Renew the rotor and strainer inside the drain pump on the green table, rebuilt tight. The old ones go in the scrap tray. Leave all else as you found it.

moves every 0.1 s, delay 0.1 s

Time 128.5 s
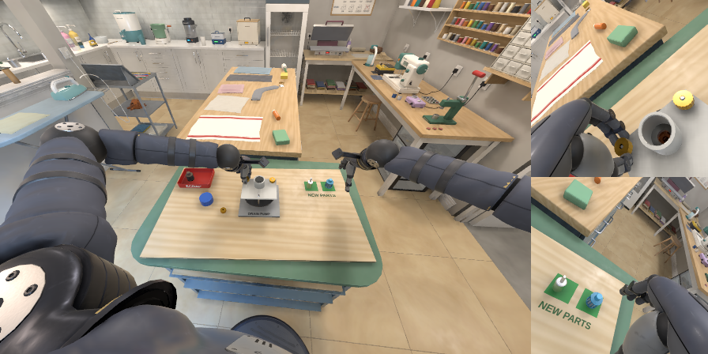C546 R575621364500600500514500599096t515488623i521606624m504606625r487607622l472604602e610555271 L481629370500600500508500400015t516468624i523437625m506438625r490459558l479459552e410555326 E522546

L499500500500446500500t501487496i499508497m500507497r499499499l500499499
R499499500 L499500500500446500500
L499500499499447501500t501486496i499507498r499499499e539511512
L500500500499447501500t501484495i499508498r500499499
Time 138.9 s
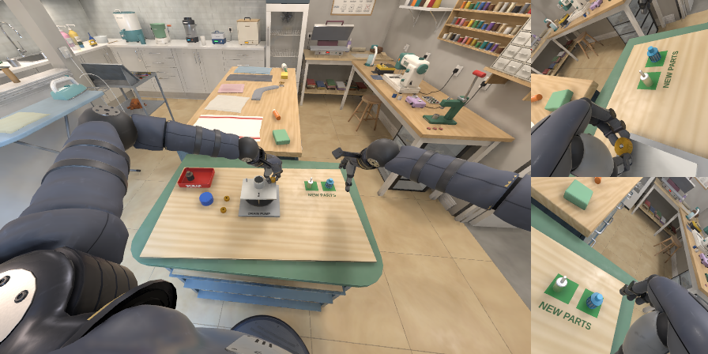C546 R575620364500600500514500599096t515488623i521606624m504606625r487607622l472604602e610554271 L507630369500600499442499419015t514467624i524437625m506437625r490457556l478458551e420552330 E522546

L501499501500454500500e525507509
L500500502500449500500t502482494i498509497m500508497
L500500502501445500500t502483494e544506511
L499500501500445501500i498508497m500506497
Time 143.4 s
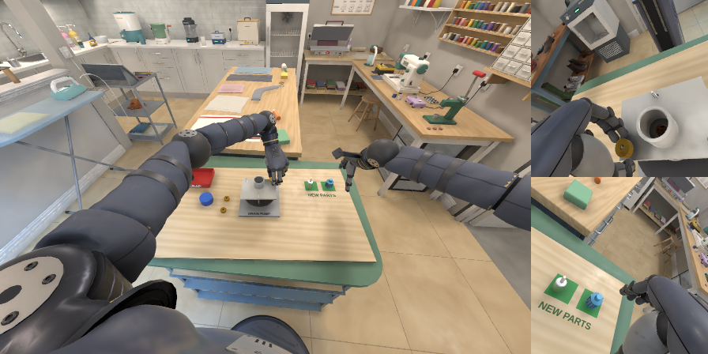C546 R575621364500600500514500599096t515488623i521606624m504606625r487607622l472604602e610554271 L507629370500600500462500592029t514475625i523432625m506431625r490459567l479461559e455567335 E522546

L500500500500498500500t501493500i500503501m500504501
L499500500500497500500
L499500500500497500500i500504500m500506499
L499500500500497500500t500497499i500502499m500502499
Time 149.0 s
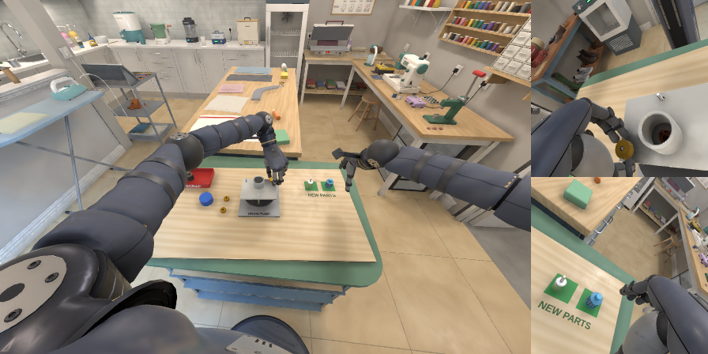C546 R575621364500600500514500599096t515488623i521606624m504606625r487607622l472604602e610554270 L507629370501600500459501591029t515475625i524432625m506432625r490459566l479461560e453568334 E522546

hold
hold
hold
hold
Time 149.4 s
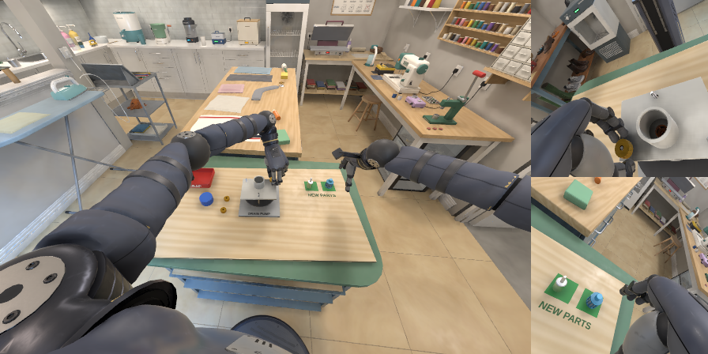C546 R575621364500600500514500599096t515488623i521606624m504606625r487607622l472604602e611554270 L507629370500600500462500592029t515475625i524432625m506432625r490459566l479461560e454568334 E522546

L501500500500499500500t500494500i500504500m500504500
L500500500500498500500m500505500
L500501500500497500500t500494500i500504500
L500500500500497500500t501498499i500499500m499500500
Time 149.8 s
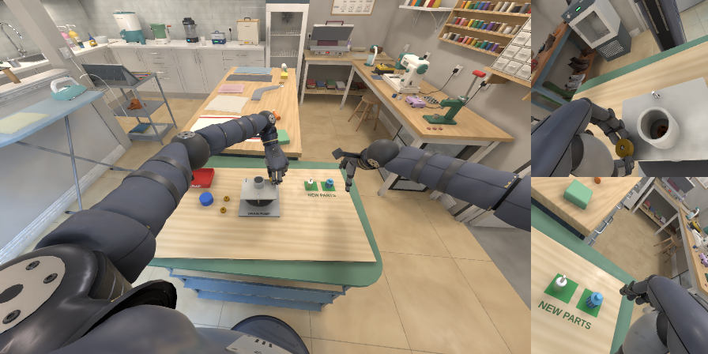C546 R575621364500600500514500599096t515488623i521606624m504606625r487607622l472604602e610554270 L507630370500600500459500591020t514471625i524435625m506436625r490459566l479461560e453568334 E522546

L500500500500497500500t501492497i500502499m500502499r500500499l500500499
L500500500500496500500t502483494i499507498m500507497r500500497l500500497
L500500499500485500500t503475491i498512496m500511495
L500499499500472500500t503477492r500500497l501500497e464500499
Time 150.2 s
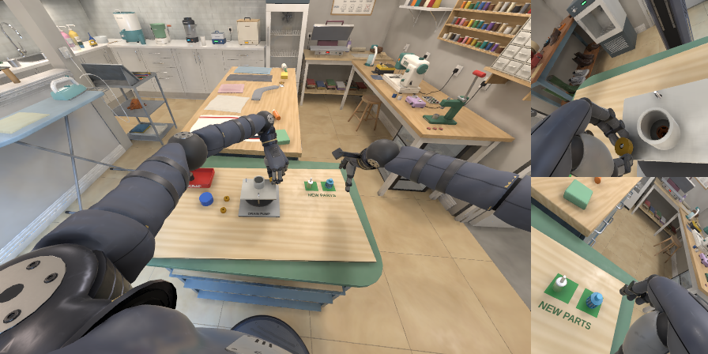C546 R575621364500600500514500599096t515488623i521606624m504606625r487607622l472604602e610554270 L507630370500600500448500586016t515468624i524437625m506438624r490459563l479461557e449569334 E522546

L499499499500459500500t503477492r500500497l501499497
L500499499500450499500m499509497e443497492
L500499499501447499500t503477491r500500497l500500498
L500499499500449499500r500500497l500500498e455486489
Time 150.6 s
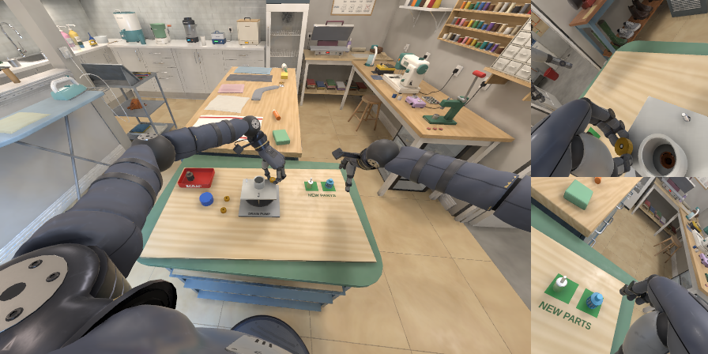C546 R575621364500600500514500599096t515488623i521606624m504606625r487607622l472604602e611555270 L507630370499600500405499533015t514467624i523437625m506438624r490459560l479460554e427567331 E522546

L501499500500456499500
L502499500500464500500e482482495
L502499500500467500500i499511497r499499498l500499498
L501499500500469499500
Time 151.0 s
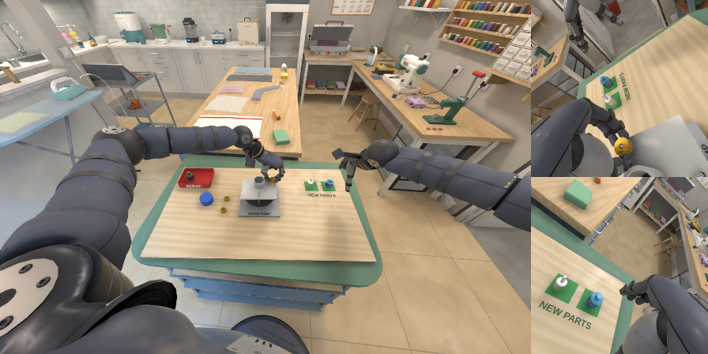C546 R575621364500600500514500599096t515488623i521606624m504606625r487607622l472604602e611555271 L507630370499600500403499474015t514467624i523437625m506438625r490459558l479460552e417559329 E522546

L502499500500470499500e499480501
L502499500500471500500t505478492m500509496r500499499l500499499
L502499500500471500500
L502499500500467500500
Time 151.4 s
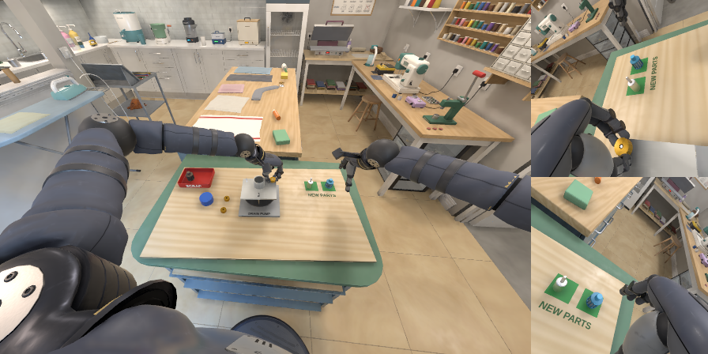C546 R575621364500600500514500599096t515488623i521606624m504606625r487607622l472604602e611554270 L507630369500600500423500436015t513467624i524437625m506438625r490458556l478459551e417554329 E522546

L502499500500462500500t505480492i498509497m500508496r500498499
L502499501500458500500t505481493e521505508
L502499501500452500500i498508497
R501500500 L502499501500447501500t505478492i498509497
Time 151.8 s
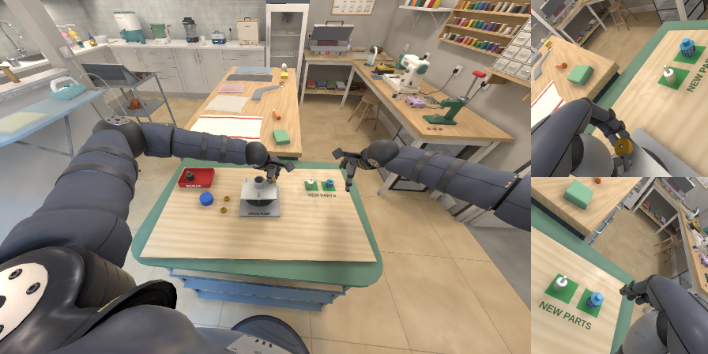C546 R575620364500600500514500599096t515488623i521606624m504606625r487607622l472604602e611554271 L507629369501600500475500403015t514468624i524437625m506438624r490457555l478459551e425557332 E522546

L502499501500445501500t505477491i498510496m500509496e545507511
L501498501500446501500i498510497
L501498501500453501500
L501498501500464501500
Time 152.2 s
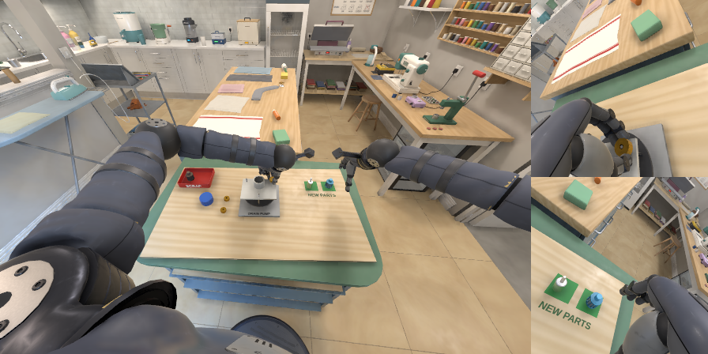C546 R575620364500600500514500599096t515488623i521606624m504606625r487607622l472604602e610554271 L507629369501600500543500410015t514468624i523437625m506438624r490457555l478459551e438560335 E522546

L501498501500479501500
hold
hold
hold
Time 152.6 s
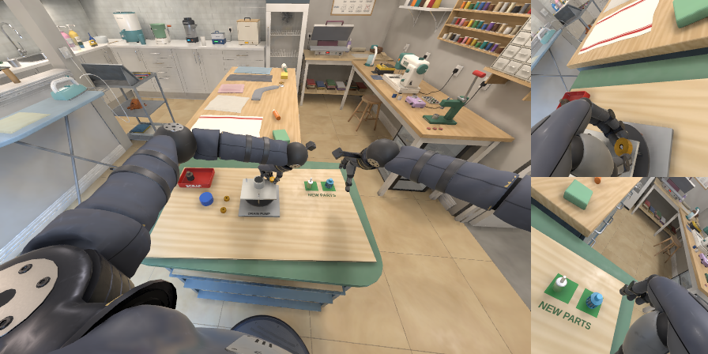C546 R575620364500600500514500599096t515488623i521606624m504606625r487607622l472604602e611554271 L508629369500600501564500423015t514467624i523437625m506437624r490457555l478459551e447563335 E522546

L500498501499503500500t503488496i499505498m500505498
L500497502499509500500t500501500i500501500m500501500e492495500
L499496502500526501500t500502500i500499500m500499500
L500495501500543501500t500502500i500497500m500497500e464485497
